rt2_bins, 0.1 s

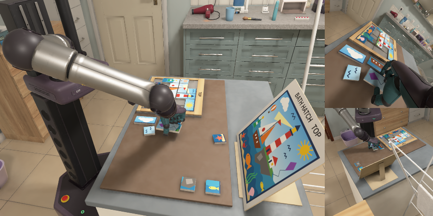R 533 47 34, 0 0 -100, -26 97 0, 22, tips 16 21 107, 17 72 107, 7 44 68, -10 40 59, -21 39 54. Camera 883 -477 579, -48 66 -58, 83 55 -5

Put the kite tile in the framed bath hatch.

0 125 134 131 127 128 90 235 128 128 128 128 128 128 128 128 126 128 129 127 128 129 126
